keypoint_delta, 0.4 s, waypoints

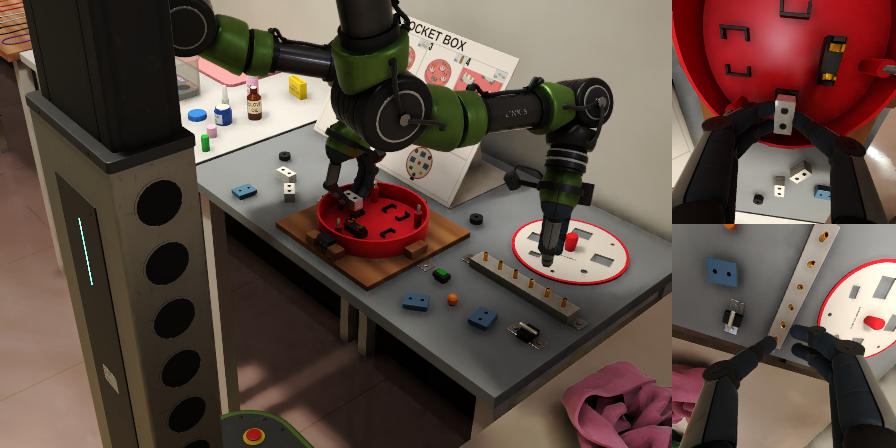R 340 728 1039, 2 100 7, 35 -7 93, 15, tips 0 -17 146, 12 15 146, -12 15 146. L 33 781 1295, 6 100 5, -76 8 -64, 16, tips 0 16 145, 12 -16 147, -12 -16 147. Base. Camera 836, 0 55 84, 100 -1 0

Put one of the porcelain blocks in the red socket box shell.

R500500501502500503500501494t500500499i500500499m500500499 L500509501511500509490502491t500493498i500506498m500506498 B500500500
